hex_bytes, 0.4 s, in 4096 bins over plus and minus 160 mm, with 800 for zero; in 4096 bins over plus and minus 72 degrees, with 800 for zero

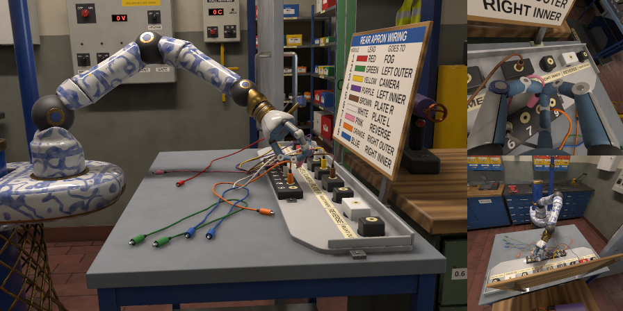R 174 250 1066, 58 59 -56, -67 -4 -74, 1, tips 0 -13 134, 4 1 134, -8 4 135. Base. Camera 1203, -1 22 97, 100 3 0

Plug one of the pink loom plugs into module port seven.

7BA8127F5800800800FFF800800800800800800800800800800800800
